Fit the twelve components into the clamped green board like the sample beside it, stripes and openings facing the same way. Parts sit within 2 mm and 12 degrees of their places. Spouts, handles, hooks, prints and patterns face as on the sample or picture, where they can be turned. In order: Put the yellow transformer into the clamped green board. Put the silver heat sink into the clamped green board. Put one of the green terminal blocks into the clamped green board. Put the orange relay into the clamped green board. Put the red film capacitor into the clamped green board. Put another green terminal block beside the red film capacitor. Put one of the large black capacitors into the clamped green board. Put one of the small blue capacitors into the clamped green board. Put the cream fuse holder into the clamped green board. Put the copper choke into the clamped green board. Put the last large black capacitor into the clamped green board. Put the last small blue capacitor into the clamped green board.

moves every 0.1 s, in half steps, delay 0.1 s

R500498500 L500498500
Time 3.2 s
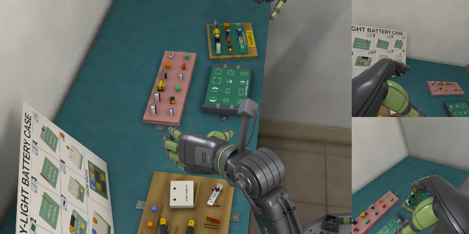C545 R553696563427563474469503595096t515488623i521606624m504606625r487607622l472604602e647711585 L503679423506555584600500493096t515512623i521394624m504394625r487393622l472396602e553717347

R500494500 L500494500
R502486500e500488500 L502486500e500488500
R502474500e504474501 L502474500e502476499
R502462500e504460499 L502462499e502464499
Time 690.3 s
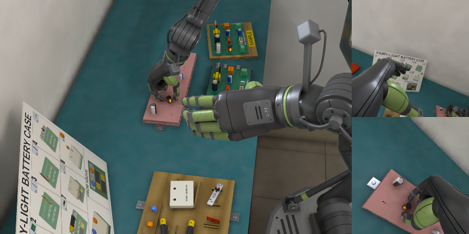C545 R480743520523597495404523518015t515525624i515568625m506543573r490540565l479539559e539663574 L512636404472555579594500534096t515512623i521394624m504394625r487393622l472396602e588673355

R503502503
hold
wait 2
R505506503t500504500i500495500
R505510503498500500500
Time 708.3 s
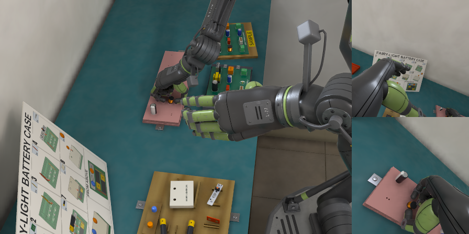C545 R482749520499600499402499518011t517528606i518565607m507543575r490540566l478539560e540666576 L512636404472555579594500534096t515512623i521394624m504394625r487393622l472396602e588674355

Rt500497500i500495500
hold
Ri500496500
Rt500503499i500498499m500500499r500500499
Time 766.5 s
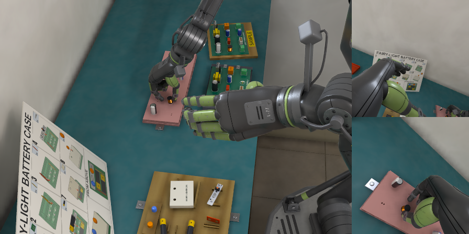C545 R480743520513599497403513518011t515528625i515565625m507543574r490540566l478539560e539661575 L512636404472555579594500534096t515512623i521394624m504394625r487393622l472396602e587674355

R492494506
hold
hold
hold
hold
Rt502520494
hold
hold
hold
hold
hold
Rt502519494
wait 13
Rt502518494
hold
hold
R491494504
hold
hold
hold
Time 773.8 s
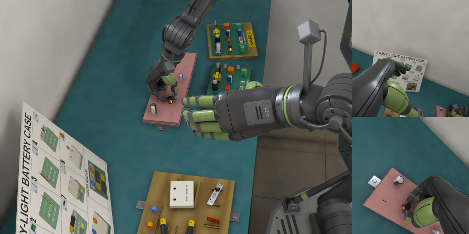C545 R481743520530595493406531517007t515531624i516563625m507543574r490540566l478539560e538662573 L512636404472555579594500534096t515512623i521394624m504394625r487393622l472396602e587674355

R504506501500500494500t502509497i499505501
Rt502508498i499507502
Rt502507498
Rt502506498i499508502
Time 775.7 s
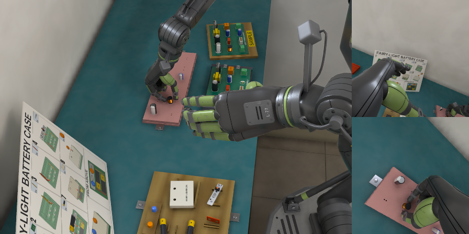C545 R481743520535594492408535517011t516527625i515564625m507543574r490540566l478539560e538662572 L512636404472555579594500534096t515512623i521394624m504394625r487393622l472396602e588674355

hold
Ri498517502
Rt499506500i499503502
Ri500499501
Rt499506500i500497501
R506506501500500500500t500501499i500496500
R506506501i500496500
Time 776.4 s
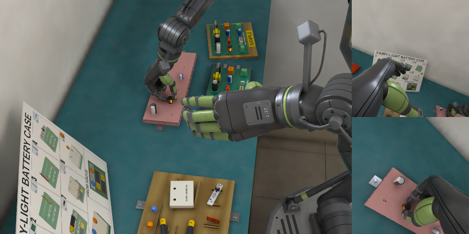C545 R481743520534594492408535517007t515530625i515561625m507543574r490540566l478539560e538662572 L512636404472555579594500534096t515512623i521394624m504394625r487393622l472396602e588674355

Ri501496500
Rt501508499i501497499
Rt503524493i503483493m500500498r500501498l500500498
Rt505538483i506470483m500500497r500500497l501500497
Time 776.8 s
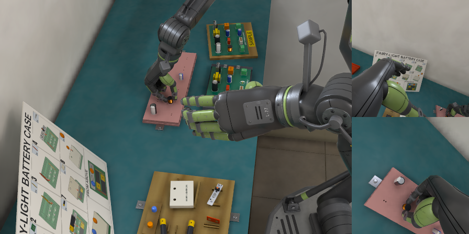C545 R481743520534594492408535517006t514529625i516557625m507543574r490540566l478539560e538662572 L512636404472555579594500534096t515512623i521394624m504394625r487393622l472396602e588674355

Rt506542478i507465478m500500497
Ri508465478m500500497r500500497l501501497
Rm500500497r500500497
Rm500500497l501500498
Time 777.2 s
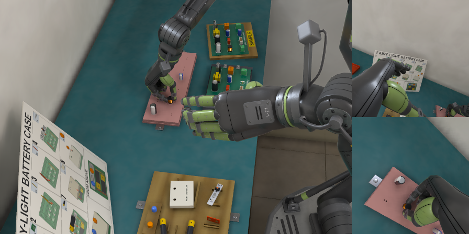C545 R481743520534594492408535517002t514533624i516556624m507543571r490540563l479539556e538663572 L512636404472555579594500534096t515512623i521394624m504394625r487393622l472396602e588674355

R503502503501500496500m500500497r500500497l500500498
R499502504500500492500
R497502505499500489500m500500497r500501497l500500498
R494500507497502489500
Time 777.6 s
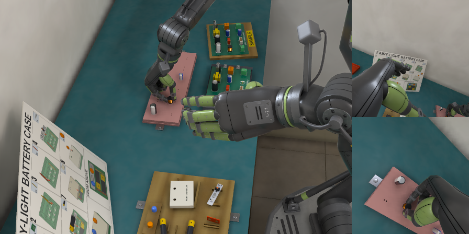C545 R481743520535593492408536517002t514533624i516556624m507544568r490540560l479540554e537663571 L512636404472555579594500534096t515512623i521394624m504394625r487393622l472396602e588674355

R494500507499502489500t507541478i507466479m500500497r500501498l500501498
R496498507500500494500
Ri507468480m500501498r500501498
hold
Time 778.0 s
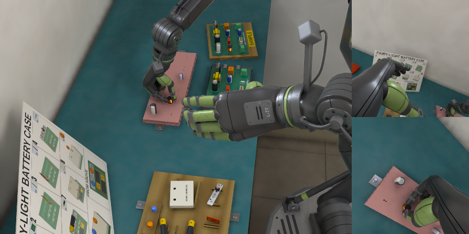C545 R480744520542590491411543517003t514531625i517555624m507544565r490541557l478541552e537664569 L512636404472555579594500534096t515512623i521394624m504394625r487393622l472396602e588674355

hold
R495498505m500501499r499502499l500501499
R492498506499500498500
R492498508
R490498508t507543478i506469482
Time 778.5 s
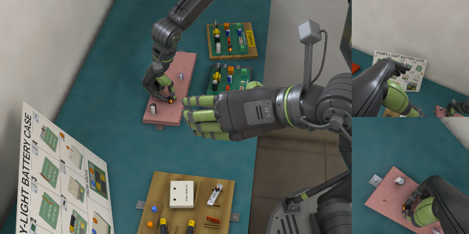C545 R480744520543590491412544516004t514530625i517554624m507545563r490543556l478542551e536665569 L512636404472555579594500534096t515512623i521394624m504394625r487393622l472396602e588674355

hold
hold
hold
R490496508
R487496509
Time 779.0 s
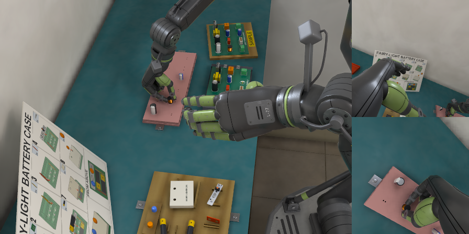C545 R480744520543590491412544516005t515529625i517553624m507545563r490543555l478542550e536665568 L512636404472555579594500534096t515512623i521394624m504394625r487393622l472396602e587674355

R485496509500502500500
R484496508t507546477i506473483
R484496508500500500500
Rt506546477i507470480
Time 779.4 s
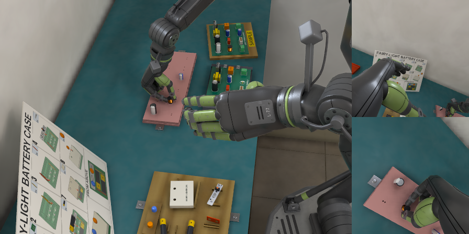C545 R480744520544589490412545516006t515527625i517551623m507545563r490543555l478542550e536665568 L513636404472555579594500534096t515512623i521394624m504394625r487393622l472396602e587674355

hold
hold
R483494510
R483494512
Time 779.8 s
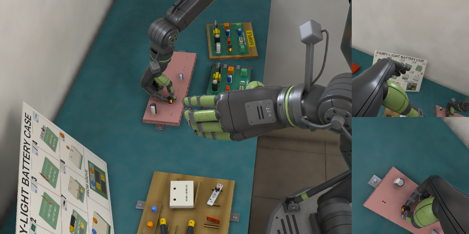C545 R479744520545589491412545516006t515527625i517550623m507545563r490543555l478542550e536666567 L513636404472555579594500534096t515512623i521394624m504394625r487393622l472396602e587674355

R481494512
R479494511
hold
R479492511i506473482
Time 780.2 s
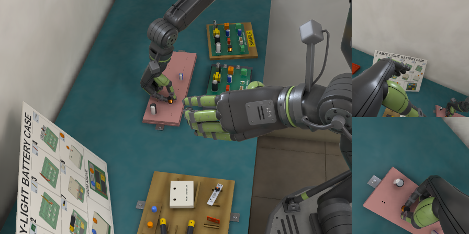C545 R479744520545589491412546515007t515525625i517549622m507545563r490543555l478542550e536666567 L513636404472555579594500534096t515512623i521394624m504394625r487393622l472396602e587674355

hold
hold
R479492511501502504500
R476492513
R474492512
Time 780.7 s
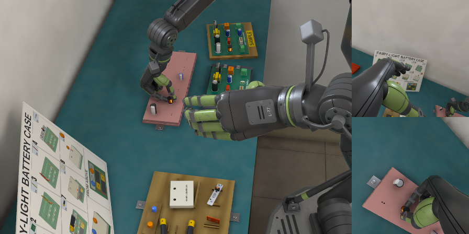C545 R479744520545589491412545516007t515524625i518548622m507545563r490543555l478542550e536666567 L513636404472555579594500534096t515512623i521394624m504394625r487393622l472396602e587674355

R472492514499502504500
hold
Ri505477483
hold
Ri505478484
R477492511
R481492510
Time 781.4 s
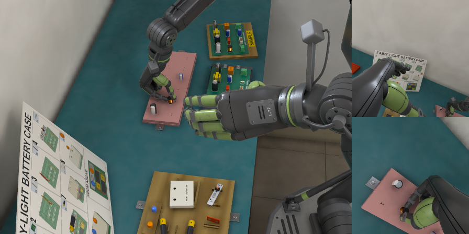C545 R478744521544589491412545516008t515522626i518544621m507545563r490543555l478542550e536666567 L513636404472555579594500534096t515512623i521394624m504394625r487393622l472396602e587674355

R485492509e500488500
R488492507
R493492504
hold
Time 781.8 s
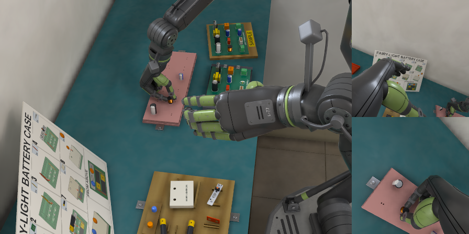C545 R478744520544589491412545516008t515523626i518545621m507545563r490543555l478542550e536665567 L512636404472555579594500534096t515512623i521394624m504394625r487393622l472396602e587674355

hold
R490492506
hold
Rt504539486i504481488
R495496505t501514497i501493496
R500498502500500500500t500499500i500501500
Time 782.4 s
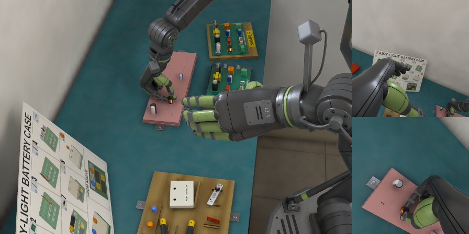C545 R479744520543590491412544516008t515523626i518546621m507545563r490543555l478542550e536665567 L512636404472555579594500534096t515512623i521394624m504394625r487393622l472396602e587674355

R501498502t500497499i500503500
Rt500496499i499505500
R504498501500500502500t500499499i498515503m500498503r500498504l501498504
R506496501500500506500t501504499i498516503m500499504l500499503
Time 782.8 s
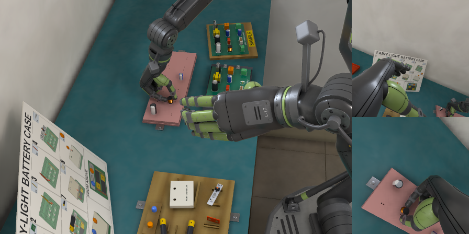C545 R478744520544590491412544516014t515519625i517550621m507545563r490543556l478542550e536665567 L512636404472555579594500534096t515512623i521394624m504394625r487393622l472396602e587674355

R510496500501500511500t500506499i498513503m499500506r500498507l501498506
R512498501503500511500t500506500i498512503m499500504l500499503
R512500501503500513500t500505500i498512503m500498505r500500502l501498503
R512502501501500513500i498512503m500498504r500500502l501499503
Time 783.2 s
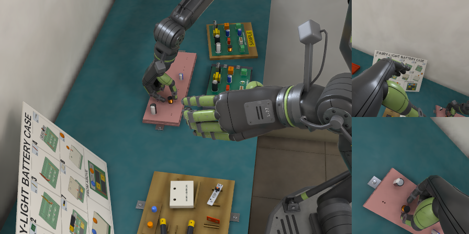C545 R480743520537593492409537517014t515524624i516561624m506544569r490541563l478539556e537663570 L512636404472555579594500534096t515512623i521394624m504394625r487393622l472396602e588674355

R512502501500500508500i498512502m500499504r500500502l501500502
R510504502501500504500i498512502
R505506503501500502500i498511502m500501502r500500502l500500501
Rl500500501
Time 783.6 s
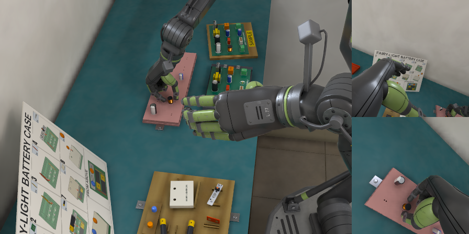C545 R481743519530595492407531517013t515526624i515565625m506543573r490541564l479539558e538662572 L512636404472555579594500534096t515512623i521394624m504394625r487393622l472396602e587674355

Ri499511502
Rr500499501
hold
Rt500505500i499501501
R505508503501500502500i500497501
R506510501503500505500t500505500i500496500
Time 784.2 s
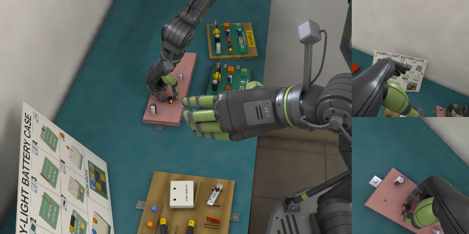C545 R481743520530595493406530517010t515528624i516564625m506543574r490540566l479539559e538661573 L512636404472555579594500534096t515512623i521394624m504394625r487393622l472396602e587674355

R508510502501500504500t500499500i500495500
Ri501494500
hold
Ri501495500
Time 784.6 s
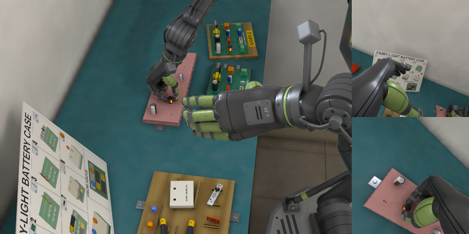C545 R481743520526596493405527517007t515528625i516557626m506543574r490540566l479539559e538661573 L512636404472555579594500534096t515512623i521394624m504394625r487393622l472396602e587674355

Rt501516496i502487495m500500499r500500499l500500499
Rt503531488i505474486m500500497r500500497l501500498
Rt505542480i508464476l501501497
R508504500500500498500t505540480i508465477m500500497r500500497
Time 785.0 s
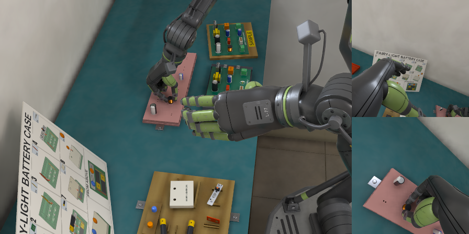C545 R481744520526596493405527517004t515530624i516555625m506543572r490540565l479539558e538661573 L512636404472555579594500534096t515512623i521394624m504394625r487393622l472396602e588674355

Rt506540480i508465477m500500497r500500497l501501497
Rm500500497r500500497
R506504501m500500497r500500497l500500498
R503504503500500492500m500500497r500500497l500500498
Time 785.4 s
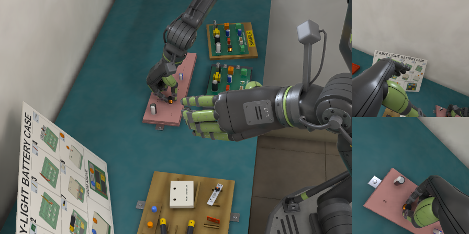C545 R481744520526596493405527518003t514531624i516554625m506544569r490540561l479540555e538661573 L512636404472555579594500534096t515512623i521394624m504394625r487393622l472396602e588674355

R499504504498500485500
R497504505496500483500m500500497r500501497l500501498
R497502505498500483500
R499500506499500489500
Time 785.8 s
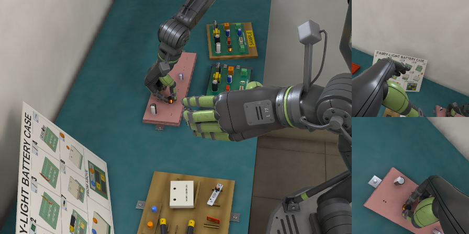C545 R480744520535593492408536517004t514530624i517553624m507544566r490540558l479540552e538663572 L512636404472555579594500534096t515512623i521394624m504394625r487393622l472396602e588674355

Ri507467479m500501498r500501499l500501499
R501500504
R501500504500500498500e498494493
Rt506542479r500501499
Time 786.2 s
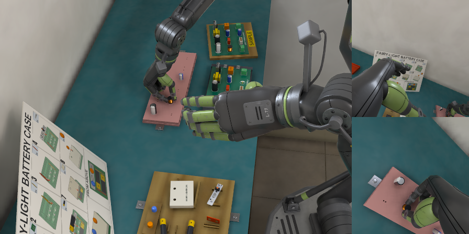C545 R480744520538592491409539517004t515529624i517553624m507545563r490541557l478542551e537663571 L512636404472555579594500534096t515512623i521394624m504394625r487393622l472396602e588674355

hold
hold
R497500505500500492500
R494502507498500485500
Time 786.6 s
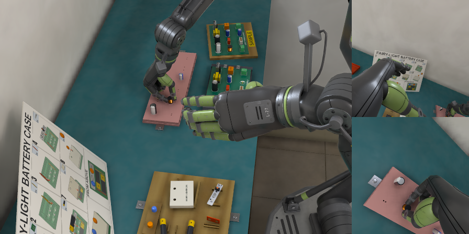C545 R480744520538592491410539517004t515529624i517553624m507545563r490542556l478542551e537662570 L512636404472555579594500534096t515512623i521394624m504394625r487393622l472396602e588673355

R492502506496500483500
R492500506498500485500t507543478i507469480r499501500
R492500506499500489500
Ri506471482
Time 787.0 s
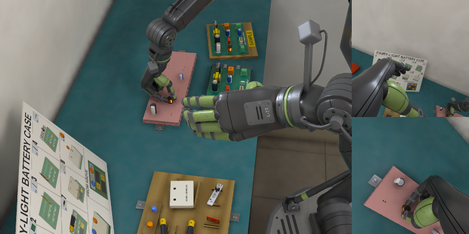C545 R480744520548587490414549516006t515527625i517551623m507545563r490543556l478542551e535665566 L512636404472555579594500534096t515512623i521394624m504394625r487393622l472396602e588673355

hold
hold
R492498506499502496500
R490498508498502491500
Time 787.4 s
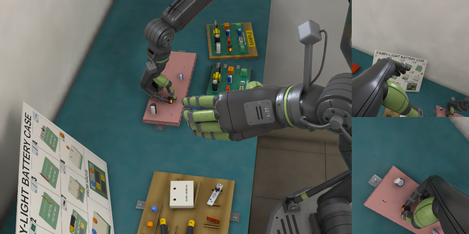C545 R480745520549587490415550516006t515526625i517551623m507545563r490543556l478542551e535665565 L512636404472555579594500534096t515512623i521394624m504394625r487393622l472396602e588673355

R488498507499500489500i506473484
R488498507499500489500
R488496507
Rt507548477i505475485
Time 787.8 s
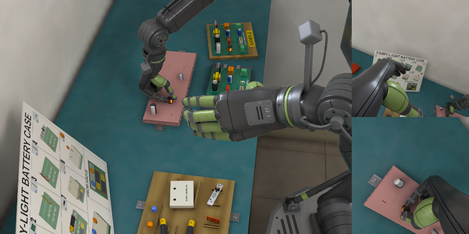C545 R479745520555583489419556515008t515524625i517549623m507545563r490543556l478542551e534667562 L512636404472555579594500534096t515512623i521394624m504394625r487393622l472396602e588673355

R490494508
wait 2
R488496507
R485496509
R484496508i505477486
R484498508t505548478i506471481
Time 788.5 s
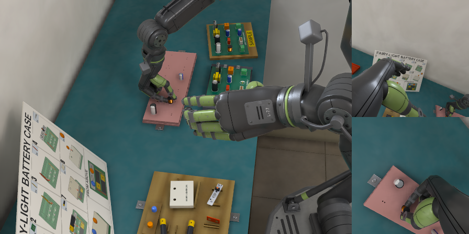C545 R479745520555583489419556515008t516524625i518549623m507545563r490543556l478542551e534668561 L513636404472555579594500534096t515512623i521394624m504394625r487393622l472396602e588673355

hold
hold
R485496509
hold
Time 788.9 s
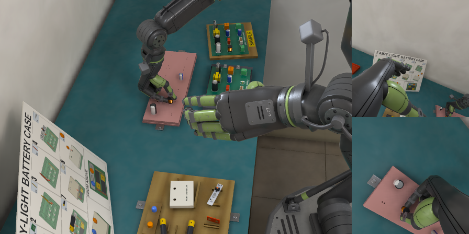C545 R479745520555582489419557515009t515522626i518547622m507545563r490543556l478542551e534668561 L513636404472555579594500534096t515512623i521394624m504394625r487393622l472396602e588673355

R485496509
R483496510
hold
R481498510
R479498511
